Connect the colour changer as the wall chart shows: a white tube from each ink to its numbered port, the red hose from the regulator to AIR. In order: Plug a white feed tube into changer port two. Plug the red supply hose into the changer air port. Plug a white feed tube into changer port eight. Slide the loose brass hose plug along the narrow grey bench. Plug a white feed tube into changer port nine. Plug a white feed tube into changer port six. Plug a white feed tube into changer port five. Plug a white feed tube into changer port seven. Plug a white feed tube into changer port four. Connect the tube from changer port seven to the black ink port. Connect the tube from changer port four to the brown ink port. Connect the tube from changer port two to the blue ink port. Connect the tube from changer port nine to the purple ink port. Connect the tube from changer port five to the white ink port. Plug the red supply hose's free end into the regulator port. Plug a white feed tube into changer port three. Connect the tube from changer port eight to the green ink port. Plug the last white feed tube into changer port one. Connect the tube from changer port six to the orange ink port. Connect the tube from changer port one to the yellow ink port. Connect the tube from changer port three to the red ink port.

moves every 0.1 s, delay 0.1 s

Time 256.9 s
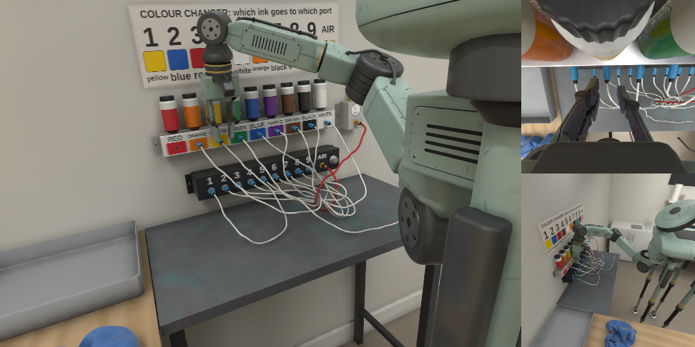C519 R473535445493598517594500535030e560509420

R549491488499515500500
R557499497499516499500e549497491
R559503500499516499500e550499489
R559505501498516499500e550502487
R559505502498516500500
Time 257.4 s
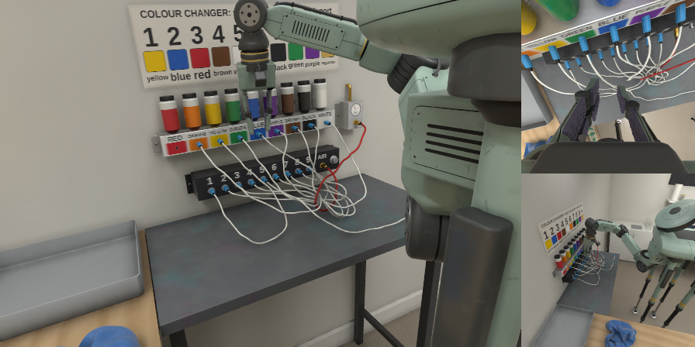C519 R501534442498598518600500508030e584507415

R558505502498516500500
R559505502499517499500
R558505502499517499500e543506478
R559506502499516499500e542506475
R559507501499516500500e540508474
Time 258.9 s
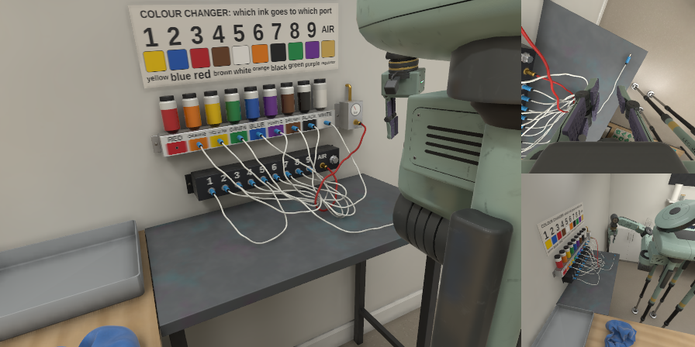C519 R591546443509599510570500429030e636517370

R554517501500516499500e512508476
R547528501500516500500e512515481
R535539500500516500500e511518485
R521550499500516500500e510521490
R508555499500515500500e509522494
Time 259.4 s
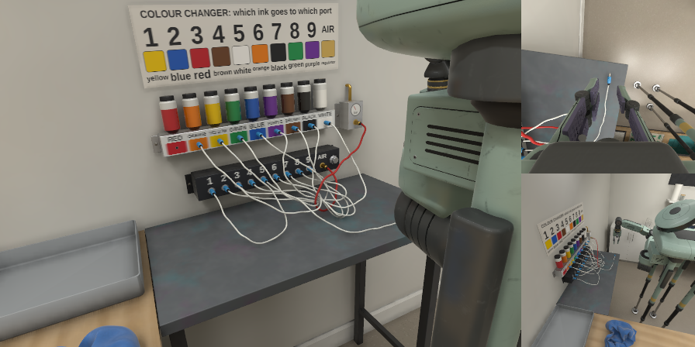C519 R611560443511599507549500413030e641522361

R496554497500513500500e507522499
R489552495500510500500e505519501
R483542493500505500500
R481530492
R484516493
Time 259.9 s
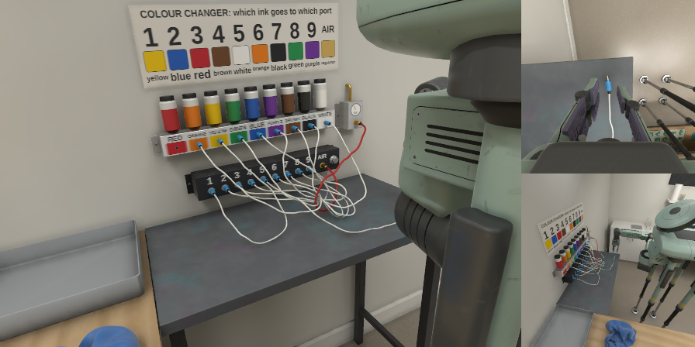C519 R607586441512599504533500406030e644533360

R489509495
R494503497
hold
hold
hold
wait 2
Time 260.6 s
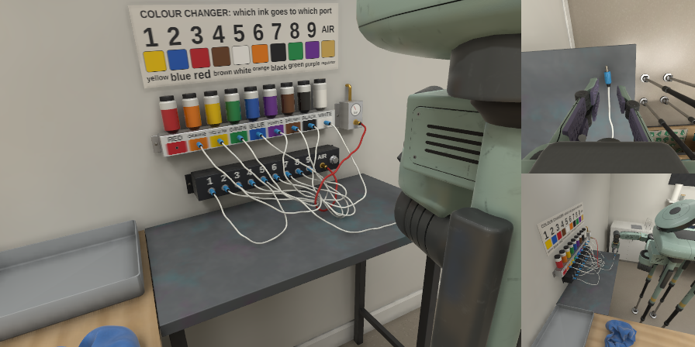C519 R603589439512599504533500406030e645534361

hold
R501503500500499500488
R501506500500497500500
R502510500500494500500
R502513500500492500500
R502515500500493500500
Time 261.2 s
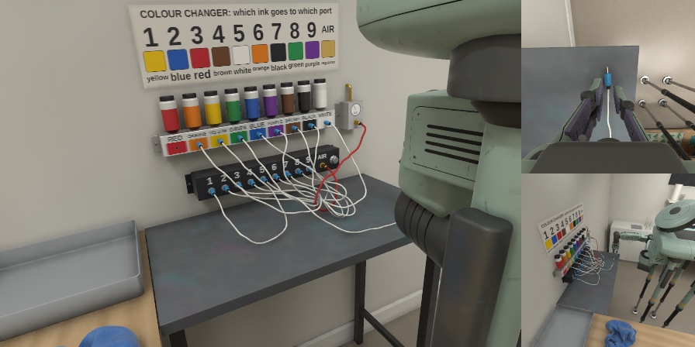C519 R604592439512599505540500409018e645537360

R501515500500495500500
R500512500
R500509499500499500500e501502498
R500505500e500498499
Re500500500
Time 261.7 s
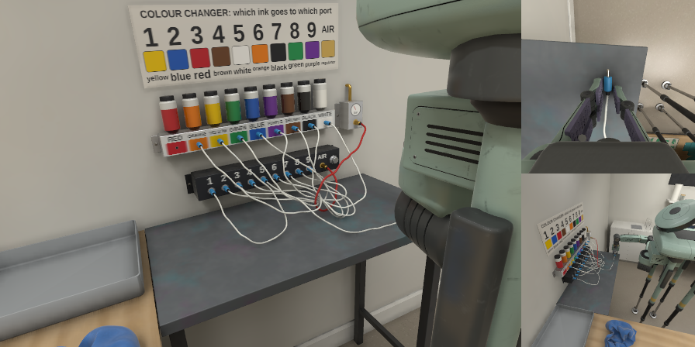C519 R604598439511599506545500411018e646539359

R500501500
R500501500500500500482
hold
hold
hold
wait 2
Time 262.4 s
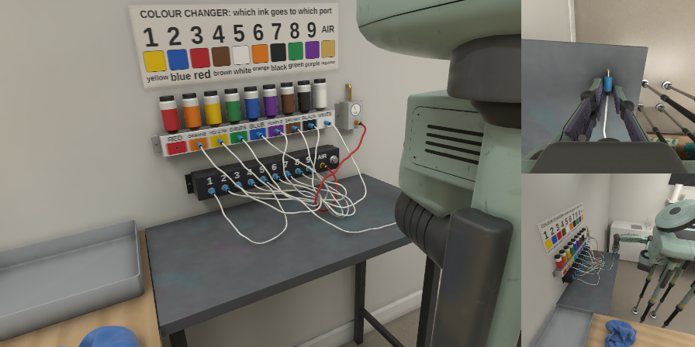C519 R604598439511599506545500411017e646540359

hold
hold
hold
hold
hold
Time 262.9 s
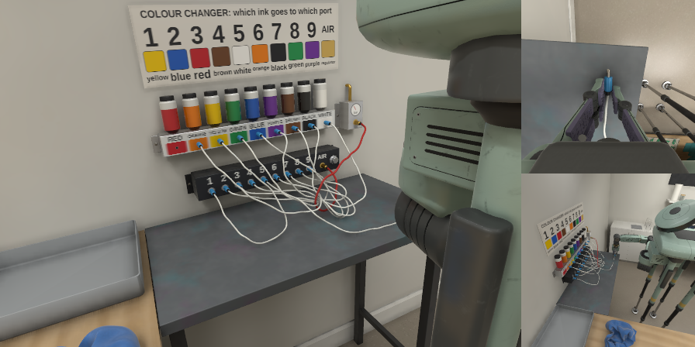C519 R604598439511599506545500411012e646540359

hold
R500495500
R499486501
R498471502500497500500
R496459503500494500500e496479502
